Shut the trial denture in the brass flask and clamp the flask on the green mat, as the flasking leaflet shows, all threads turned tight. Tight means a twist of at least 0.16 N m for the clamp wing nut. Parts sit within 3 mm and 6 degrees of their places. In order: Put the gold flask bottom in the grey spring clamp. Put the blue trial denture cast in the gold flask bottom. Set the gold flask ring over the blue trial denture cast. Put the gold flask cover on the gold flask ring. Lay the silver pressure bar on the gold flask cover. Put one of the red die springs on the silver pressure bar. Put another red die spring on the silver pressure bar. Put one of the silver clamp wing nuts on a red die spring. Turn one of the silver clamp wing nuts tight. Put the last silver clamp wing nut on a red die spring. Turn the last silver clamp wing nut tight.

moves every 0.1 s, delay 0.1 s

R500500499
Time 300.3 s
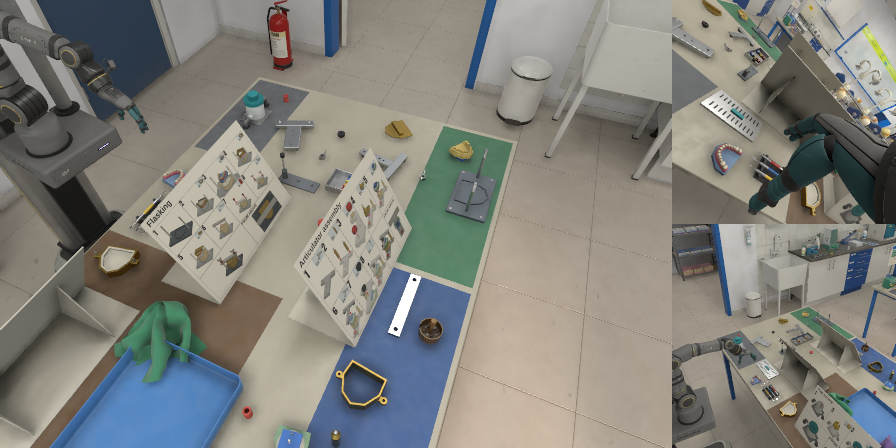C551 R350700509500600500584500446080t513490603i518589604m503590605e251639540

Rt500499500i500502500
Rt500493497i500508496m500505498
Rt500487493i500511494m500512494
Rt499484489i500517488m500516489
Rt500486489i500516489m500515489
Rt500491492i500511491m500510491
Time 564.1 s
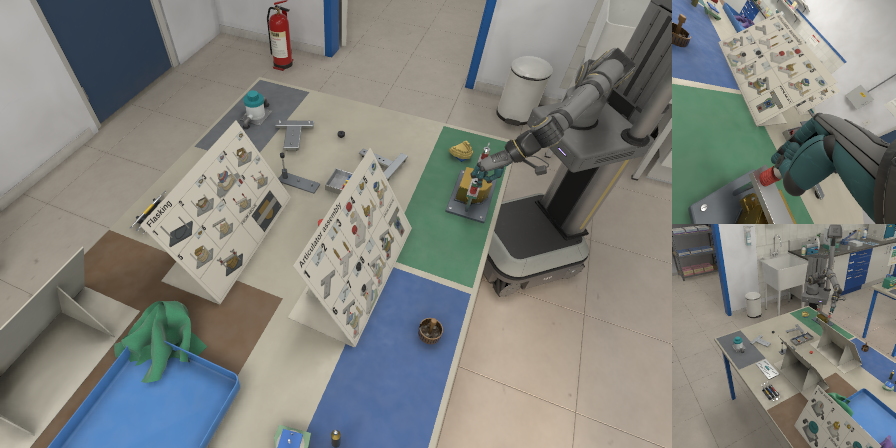C551 R599722465483598499402483494000t518537568i515537604m505537563e690668522

R485500522
R494499526
R504499526i499503501
R513499522i499503501
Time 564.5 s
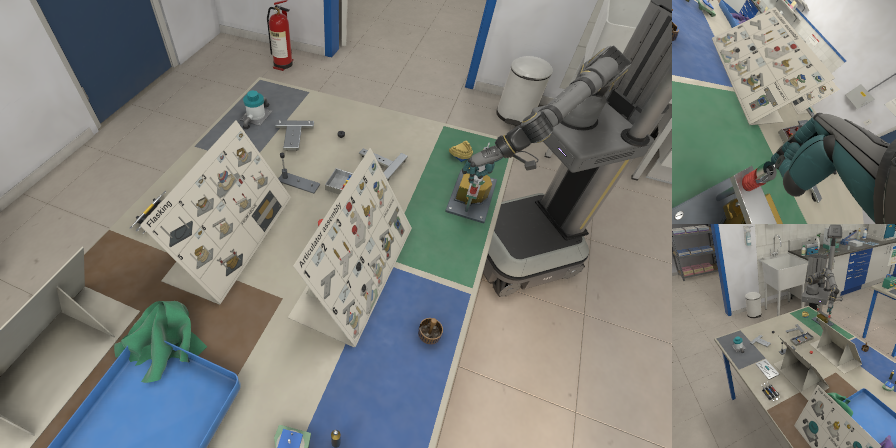C551 R595723471482598499402482494000t518537568i515539604m505537563e689665525

R521500515i499502501
R524500505
R524500495
R519500487i500499500
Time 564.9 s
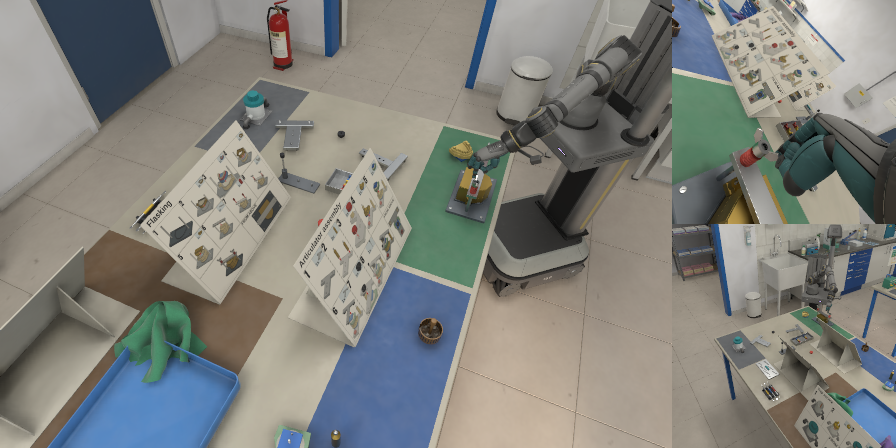C551 R602723474482598499402482494000t518537568i514544606m505537563e695660526

R512500480i500496499
R503500477i501495498
R494500476i501496499
R485500481i500497499
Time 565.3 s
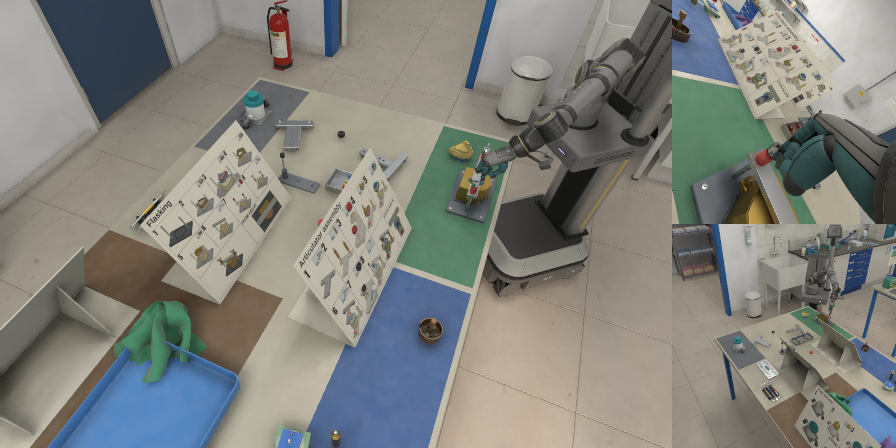C551 R604723468483598499402482494000t518537568i514541605m505537563e695663524

R478500488
R475500499i500498499
R476500508
R481500517i500502501
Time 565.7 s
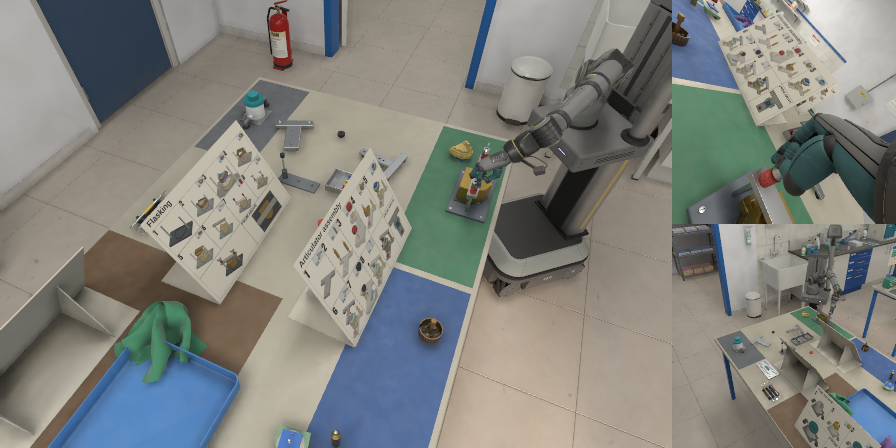C551 R598723465483598499402483494000t518537568i515536603m505537563e689668522

R488500523i499504502
R497500526
R507500525i499504501
R516500520i499504501
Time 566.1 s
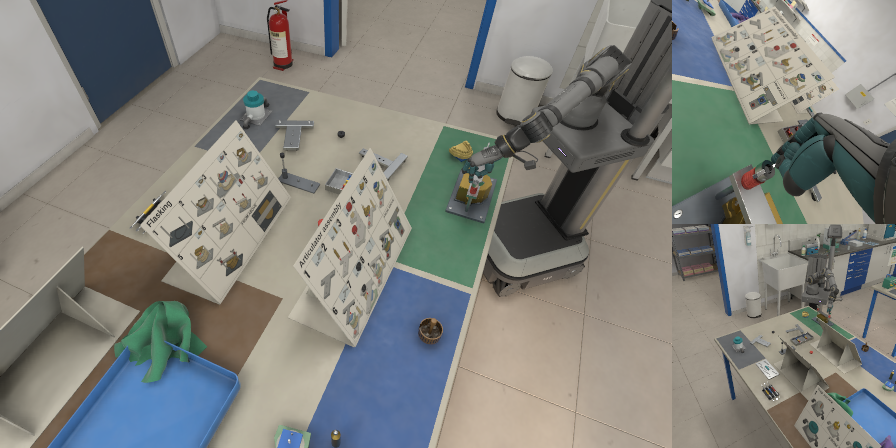C551 R596723472482598499402482494000t518537568i515540604m505537563e690665525

R522500512
R524500502
R523499492
R518500484
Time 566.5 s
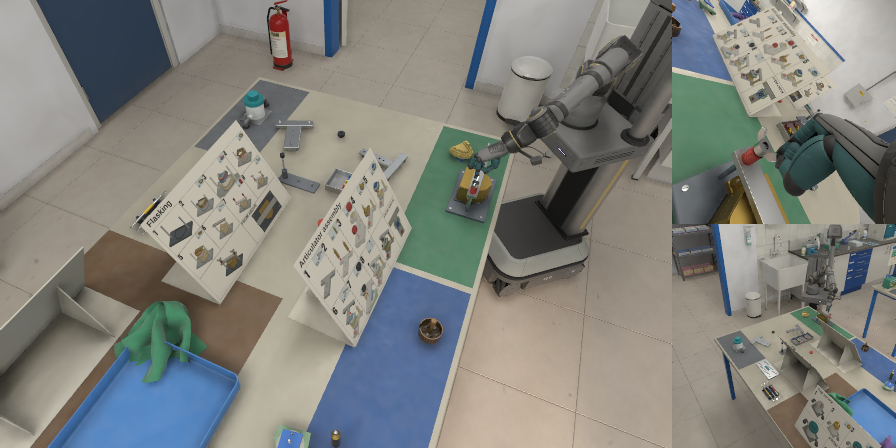C551 R603723474482598499402482494000t518537568i514541605m505537563e696660526

R510499478
R500500476
R490500478
R482500484
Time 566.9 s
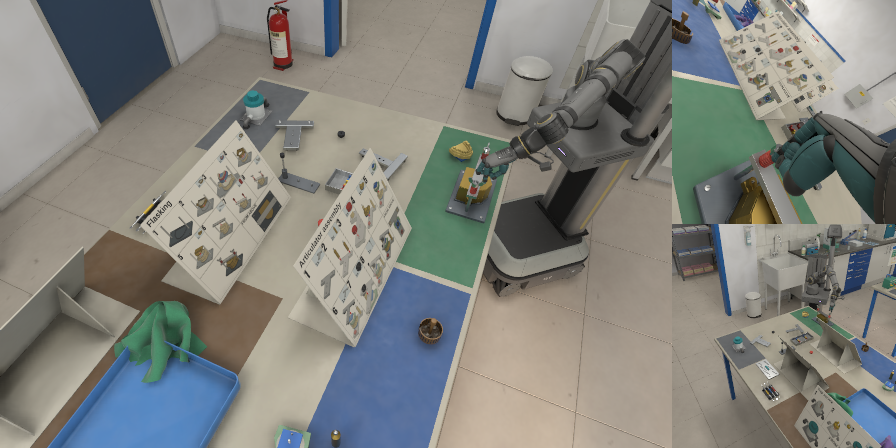C551 R604723467483598499402483494000t518537568i515539604m505537563e695664523

R476500492i499502501
R475500503
R477500513
R484500520i499505502
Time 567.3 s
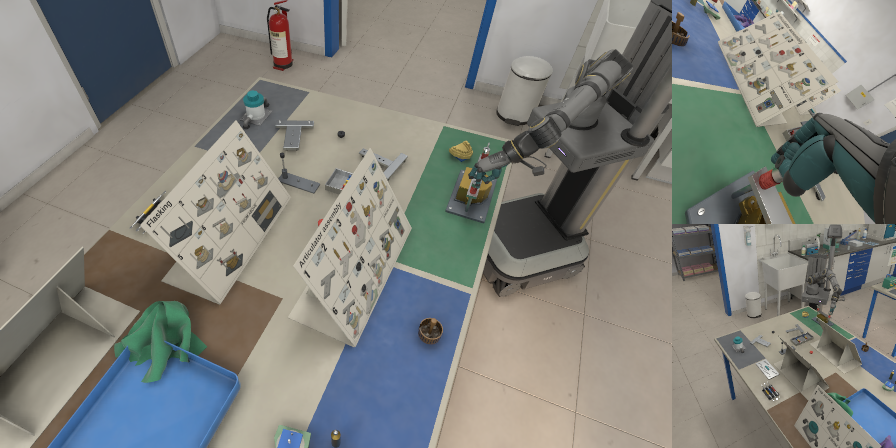C551 R597723465483598499402483494000t518537568i515537604m505537563e689669522

R492500524
R502500524i499506502
R510499522
R515499516
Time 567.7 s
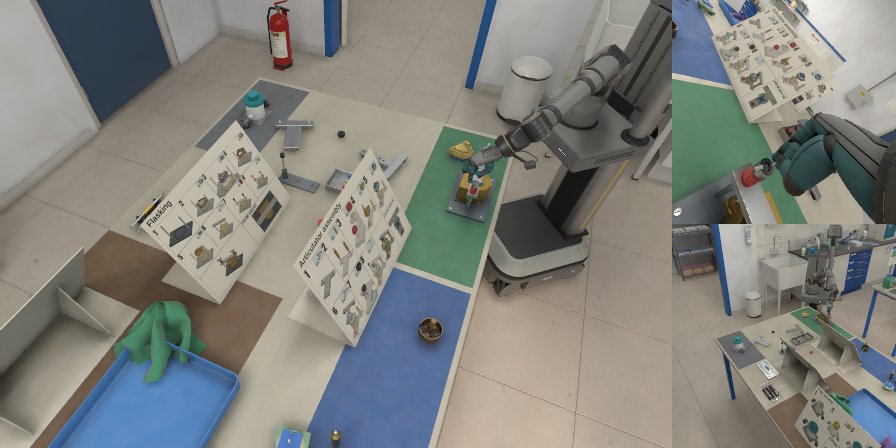C551 R596723472482598499402482494000t518537568i514543606m505537563e690664525

R515499508
R514499501
R513499497i500499500
R512500496i501494498
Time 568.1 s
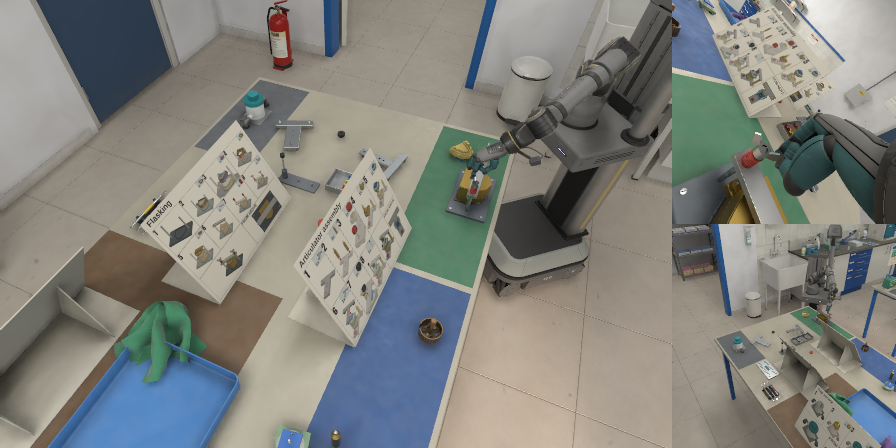C551 R600723474482598499402482494000t518537568i513549607m505537563e694661526

R511500496i501491498
R509500496i501489497
Ri502488497
Ri502484496
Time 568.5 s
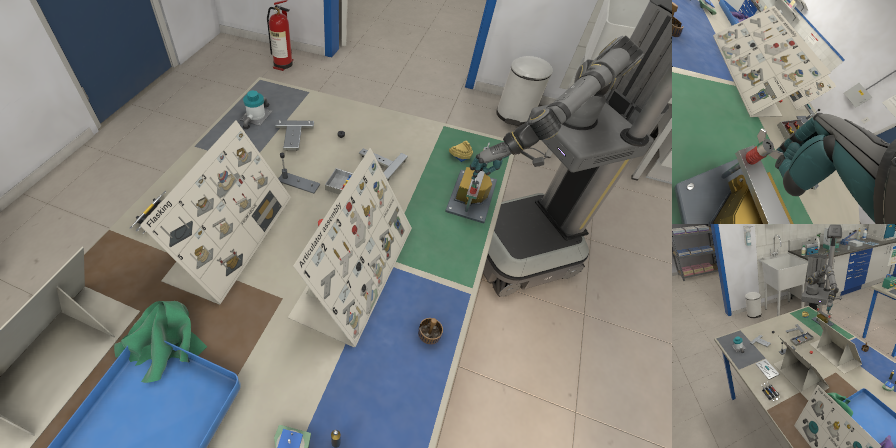C551 R602723473482598499402482495000t518537568i512553608m505537563e695661526

Ri503482495
R504500499i503482495
Ri503481494
hold
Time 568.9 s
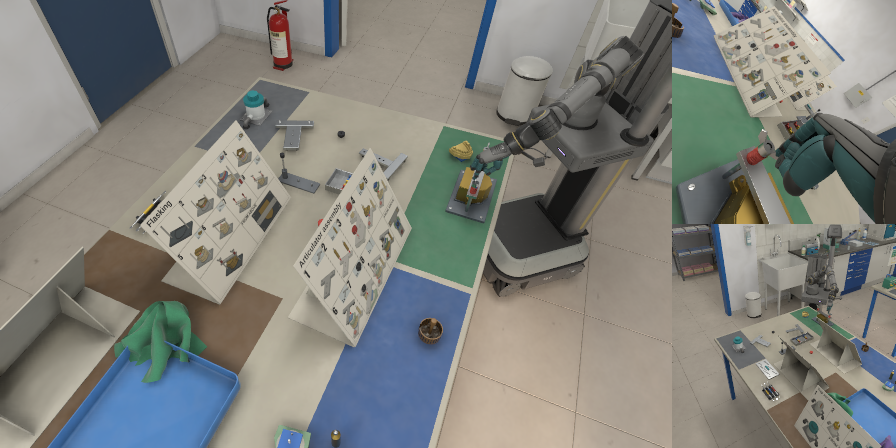C551 R602723473482598499402482495000t518537568i513550607m505537563e695661526

Ri503480493
R506499498i504478492
R509499496
R513500493i498478492
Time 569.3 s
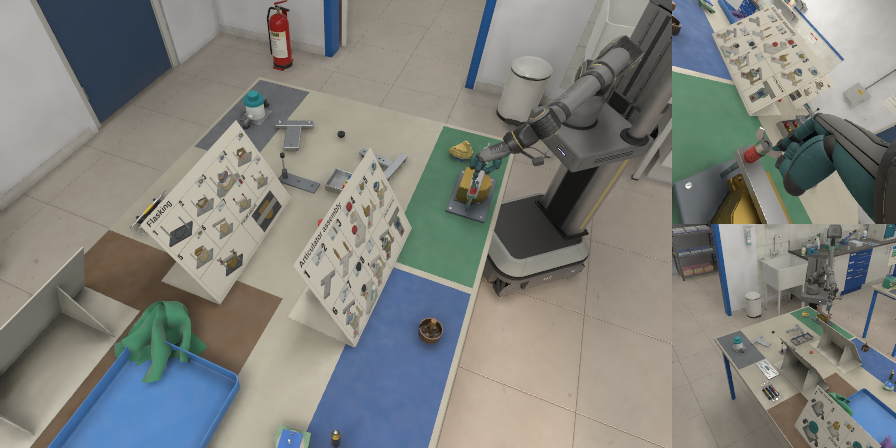C551 R602723474482598499402482495000t518537568i514551607m505537563e696661526

Ri502479493
Ri504479492
Ri504477492
Ri505476491
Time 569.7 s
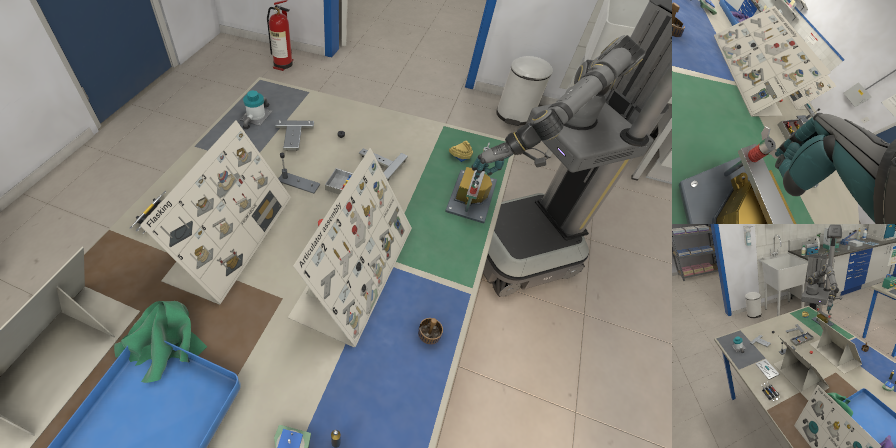C551 R603723473482598499402482495000t518537568i513551607m505537563e696660526

Ri505474490
R506499497i506472489
R499499500i506472489
R492499503i506471488
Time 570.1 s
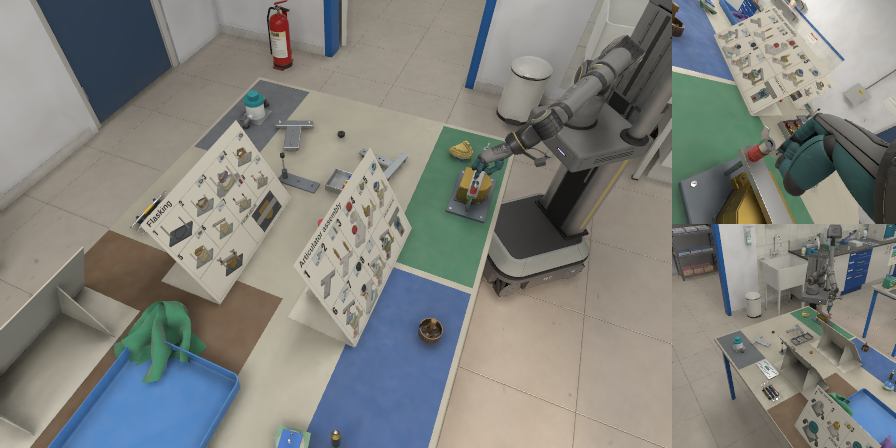C551 R603723473482598499402482495000t518537568i513549607m505537563e696660526

R489499504i506471487
R490498504i507472486
R494493504i506475486
R498486503i506478487
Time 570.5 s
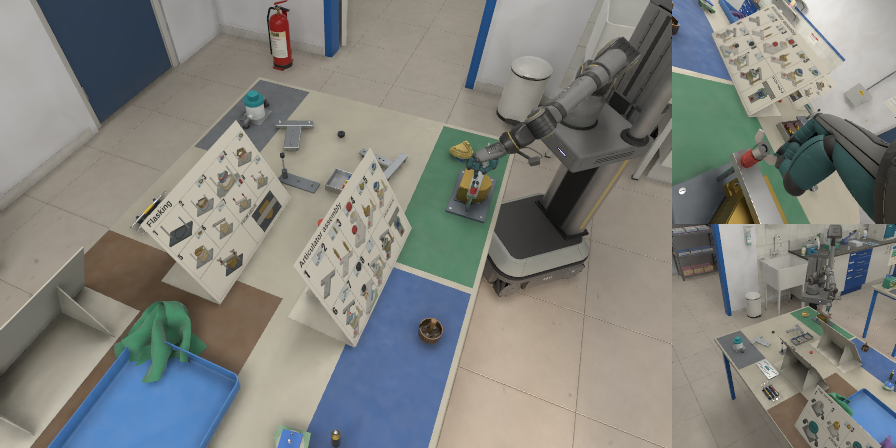C551 R599723474483598499402483494000t518537568i515535603m505537563e693662526

R501478502i506480487
R502473500
R501479500i502492495
Ri499505503
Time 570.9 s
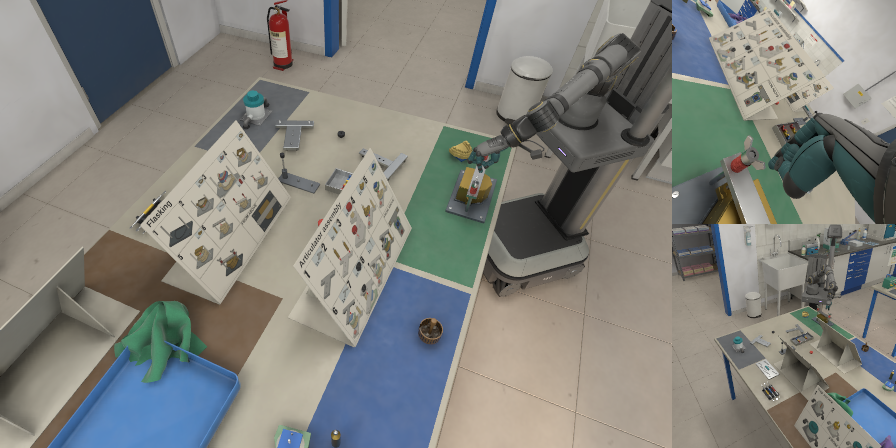C551 R599716475482598499402482494000t518535568i517527599m505537563e693660528

Ri498508504
Ri499507503
Ri499503501
Ri500503501
R502492503
R507479508500500499500i500502501
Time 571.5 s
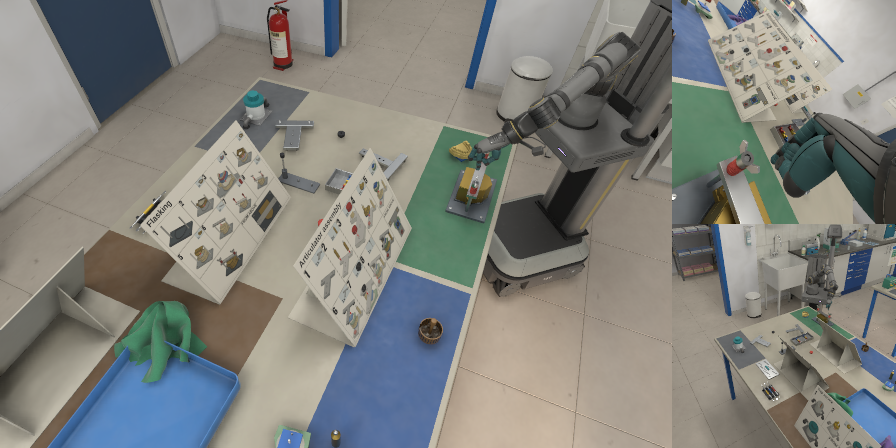C551 R599715475483598499402483494000t518536568i515537603m505537563e693659528

R516468515500500497500
R527464524500500494500
R535466530500500492500i499502501
R539468534501500491500
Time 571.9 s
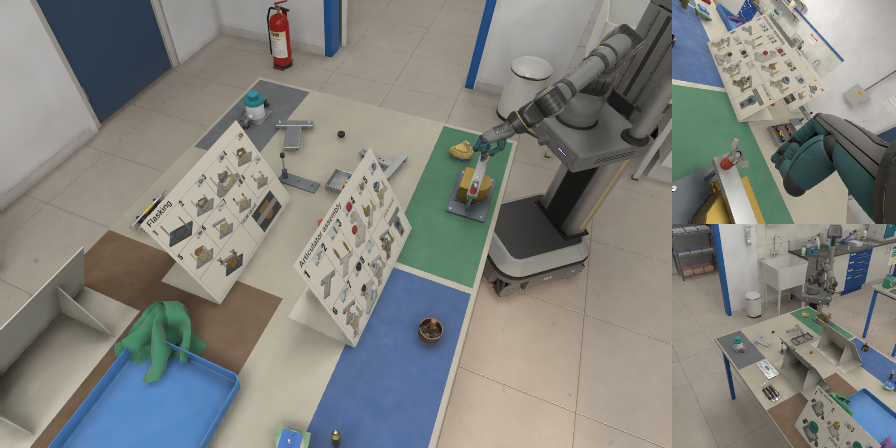C551 R605706479486599499401486494000t518537568i515539604m505537563e698652536

R539470534501500492500
R536473532501500492500
R533476529501500493500
R529478526501500493500
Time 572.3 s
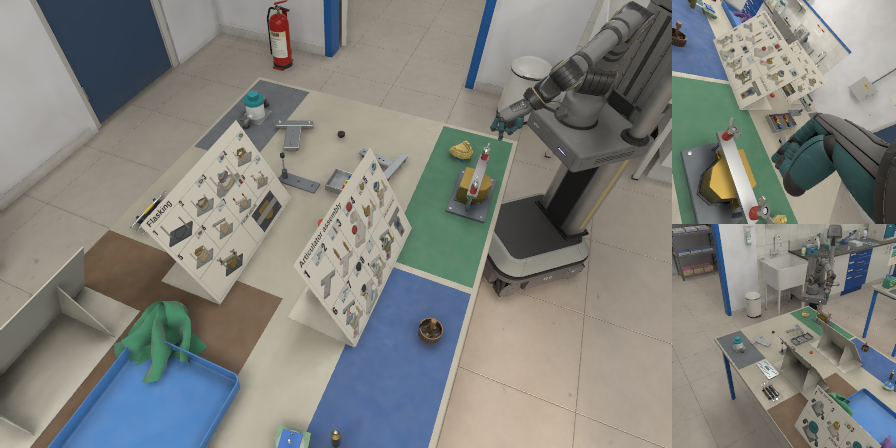C551 R617697490494600499400494494000t518537568i515539604m505537563e704644549

R522482520
R514489513
R506495506500500498500
hold
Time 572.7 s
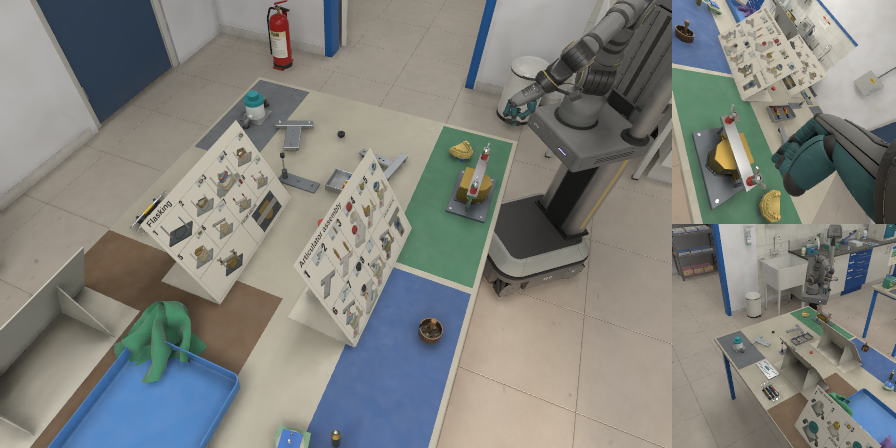C551 R624692496499600499400499494000t518537568i515539604m505537563e707641555

hold
hold
hold
Rt500500506i499509502m500500503
Rt498493524i499520504m499501517
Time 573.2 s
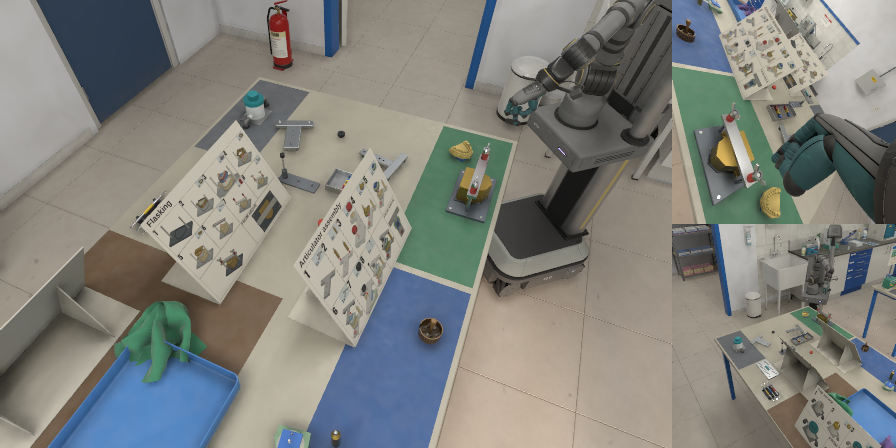C551 R625692496500600499400500494000t518537568i515539604m505537563e707641555

Rt496473535i501539502m498519535
Rt496458529i502538500m499546538
Rt497460513i501530497m499545524
Rt499477501i503518496m500531507
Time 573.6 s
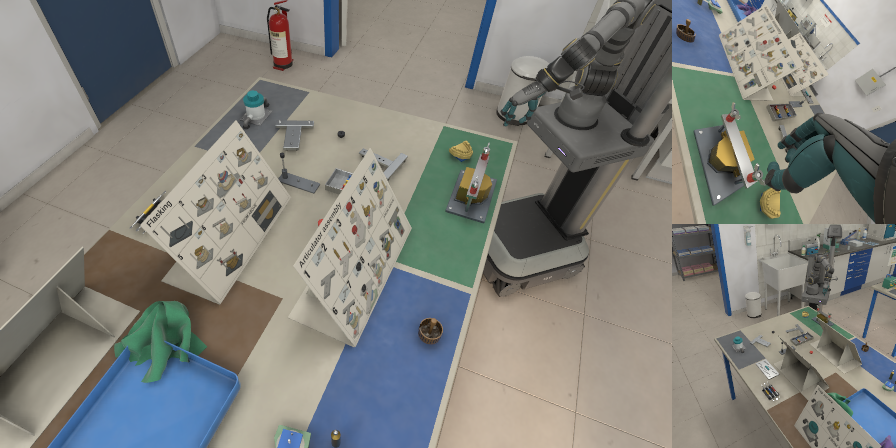C551 R625692496500600499400500494051t514507605i515576608m503565604e707641555

Rt499489498m500516500
hold
hold
hold
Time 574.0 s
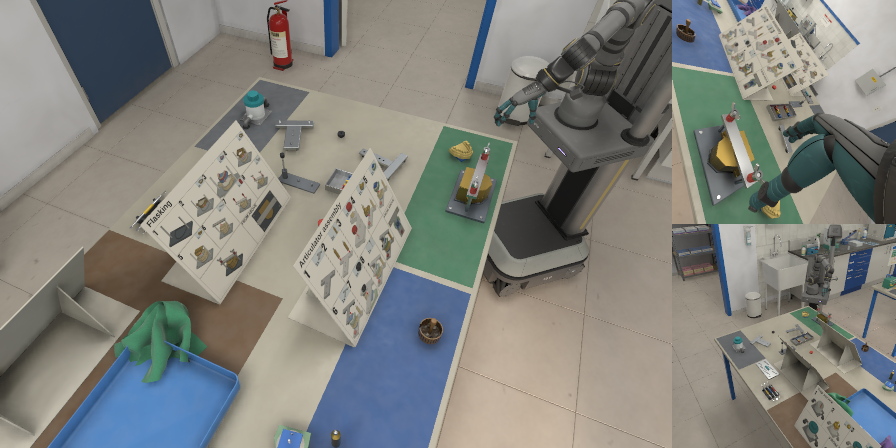C551 R625692496500600499400500494080t513490603i517587605m503589606e707641555

hold
hold
hold
hold
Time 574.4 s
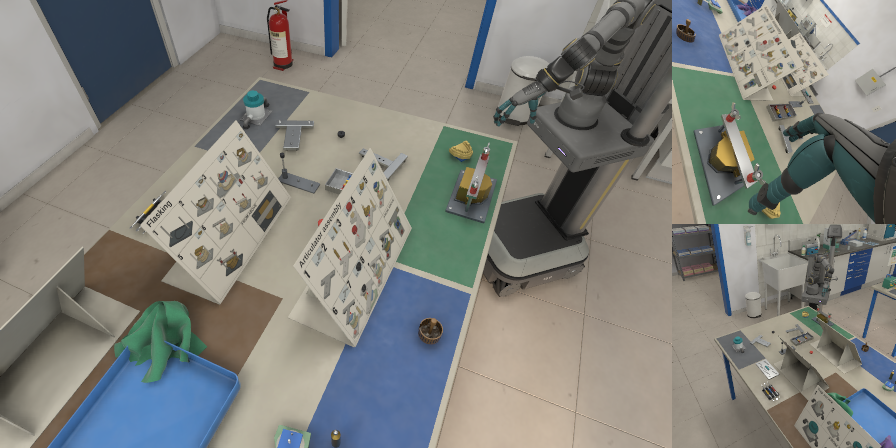C551 R625692496500600499400500494080t512490603i518587605m503589606e707641555

hold
hold
hold
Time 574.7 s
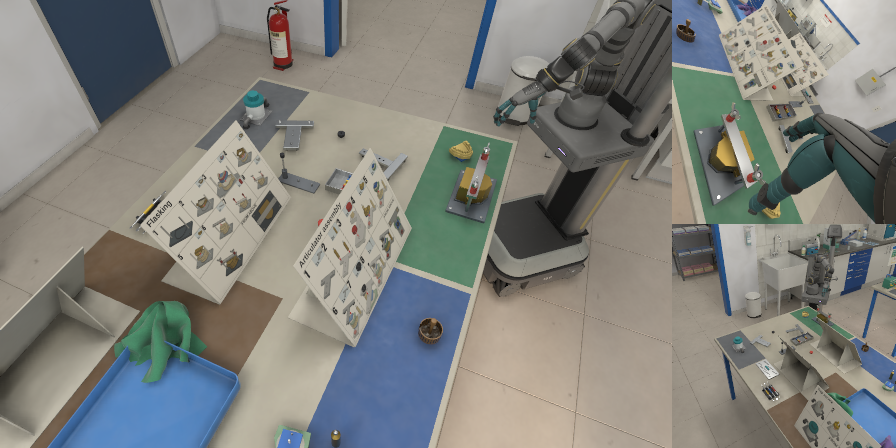C551 R625692496500600499400500494080t512490603i518588605m503589606e707641555

hold
hold
hold
hold
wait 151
done
